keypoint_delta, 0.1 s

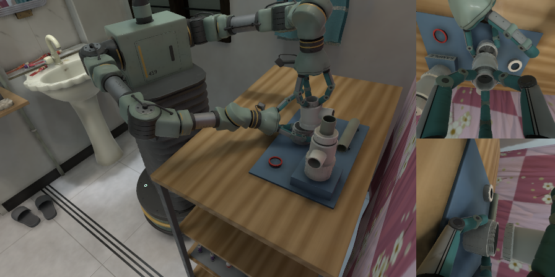R 254 556 727, 95 30 10, 31 -80 -52, 111, tips 0 -4 143, 96 55 128, -66 39 148. L 265 428 683, 11 99 -7, -2 7 100, 35, tips 0 24 146, 23 -13 146, -23 -14 146. Base. Camera 1399, -7 63 78, 99 10 0

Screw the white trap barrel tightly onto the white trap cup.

R500501500504487493495511508t500506498i501501498m515491504 L500500500500499485500501515t499478490i469515481m532517480 B500500500
